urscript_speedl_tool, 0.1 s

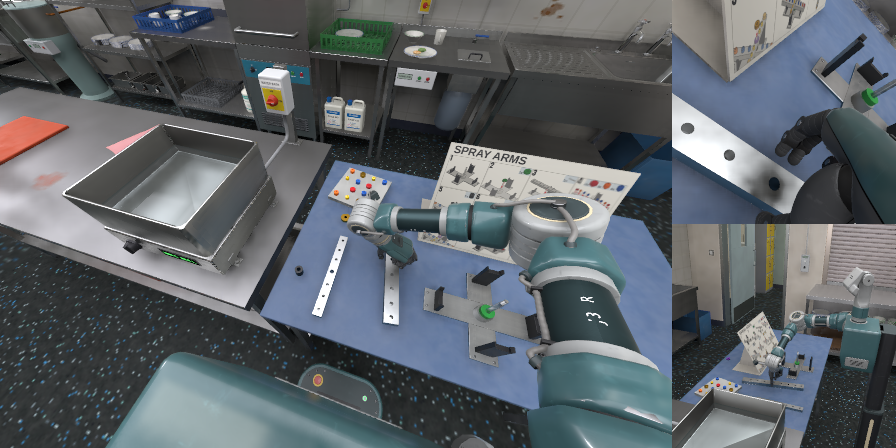R 173 613 321, 0 100 -1, 99 0 -16, 53, tips 15 13 124, 24 81 125, 6 81 125, -10 40 66, -21 39 59. Base. Head 18 54. Camera 645, 0 81 59, 100 0 0

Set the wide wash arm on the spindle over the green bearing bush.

speedl(in_tool([-0.001, 0.005, 0.031, 0.00, 0.00, 0.00]), a=5)
rq_move(137)
set_thumb([0.000, 0.040, 0.000])
set_index([0.000, -0.040, 0.000])
set_middle([0.000, -0.030, 0.000])
set_ring([0.000, 0.000, 0.000])
set_little([0.000, 0.000, 0.000])
set_base([0.000, 0.000, 0.00])
set_head([0.00, 0.00])
